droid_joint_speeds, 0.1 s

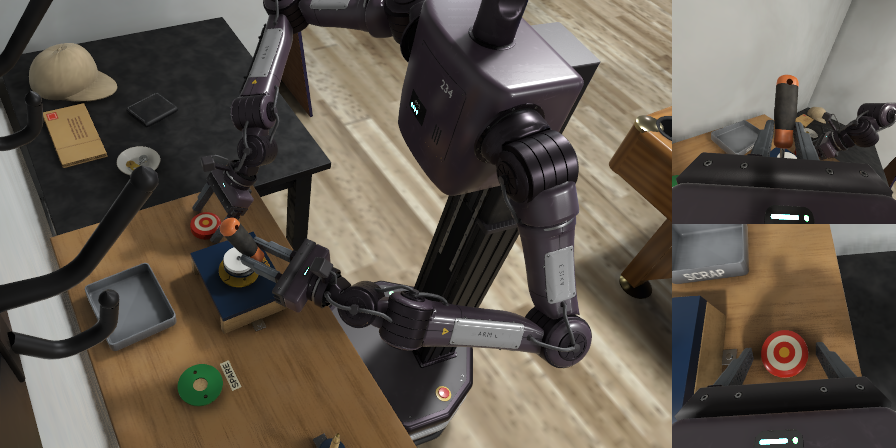R joints 63 51 -93 108 -37 -44 -65, 526 -146 20, 57 10 -82, 17 -99 0, 90. L joints -12 36 1 122 -36 5 -129, 498 113 225, 64 -76 -6, -74 -64 21, 28. Torso joints 791. Base. Camera 681 708 1047, -32 -57 -76, -93 36 12

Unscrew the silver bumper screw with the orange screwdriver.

[0.13, 0.15, 0.23, 0.39, -0.64, -0.04, 0.45, 0.18, 0.13, -0.11, -0.19, -0.23, 0.07, 0.50, -0.31, 1.00, -0.001, 0.000, 0.000, 0.00]
